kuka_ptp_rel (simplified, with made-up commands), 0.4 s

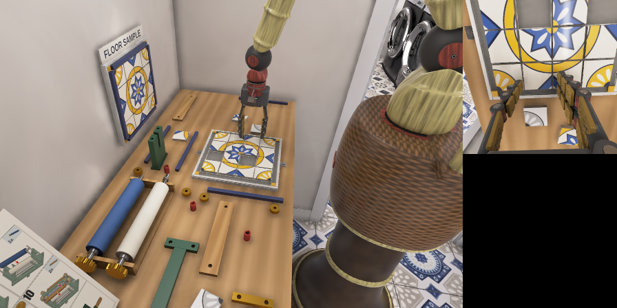R joints 9 23 41 99 0 18 72, 499 -73 57, -1 0 -100, 99 16 -1, 62. Torso joints 369. Base. Camera 283 794 646, 25 -75 -62, -94 -34 3

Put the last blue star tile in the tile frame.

PTP_REL {A1 6.24, A2 4.77, A3 -3.28, A4 -7.11, A5 0.08, A6 5.65, A7 -1.74}
GRIP(67.1)
